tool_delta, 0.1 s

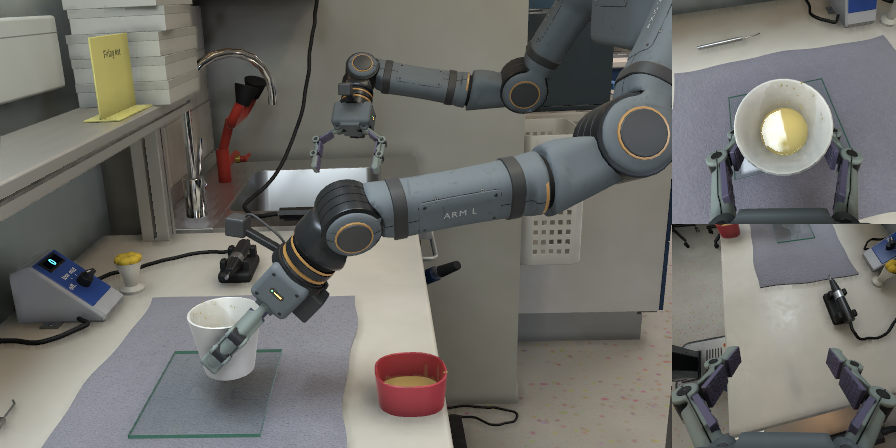R 2 311 1323, -19 73 -65, -96 0 28, 106. L -149 391 778, -66 73 19, 26 -1 97, 76. Camera 462, -1 30 95, 100 5 0

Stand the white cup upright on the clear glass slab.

R500500500500500500500 L506502527503499498492
